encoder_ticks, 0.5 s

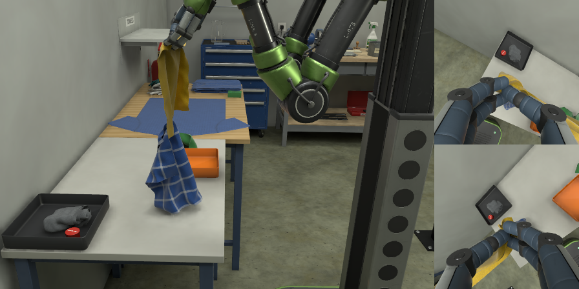R joints -27 19 134 6 -88 150, 551 -10 564, 55 0 -84, -54 -76 -35, 0, tips 0 -5 145, 12 4 146, -12 5 147. L joints 9 19 137 45 -105 125, 552 211 564, 54 0 -84, 33 -92 21, 0, tips 0 2 143, 12 -6 146, -12 -3 146. Torso joints 839. Base. Camera 438 1184 686, 0 -93 -37, -100 -1 1
1746,2265,3574,2111,1049,3755,0,0,-5,145,12,4,146,-12,5,147,2152,2264,3611,2558,857,3473,0,0,2,143,12,-6,146,-12,-3,146,839,0,0,2048

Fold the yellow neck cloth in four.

1756,2266,3569,2122,1052,3752,0,0,14,134,12,-12,138,-12,-12,138,2143,2268,3604,2549,861,3472,0,0,-14,134,12,9,139,-12,13,138,839,-67,53,2048
